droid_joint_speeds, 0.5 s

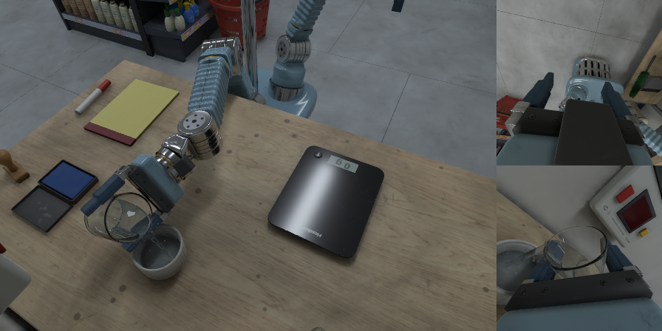R joints 10 4 -54 68 -86 34 -156, 205 -862 1006, -13 -99 -8, -54 1 84, 81. L joints -36 13 -15 58 -17 115 14, 425 202 942, 0 0 -100, 0 -100 0, 94. Torso joints 233. Camera 546 -964 1471, -34 52 -78, 87 49 -6

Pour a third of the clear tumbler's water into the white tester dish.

[0.02, -0.06, 0.05, -0.08, 0.38, -0.01, 0.23, 0.24, 0.00, 0.00, 0.00, 0.00, 0.00, 0.00, 0.00, 0.00, 0.000]
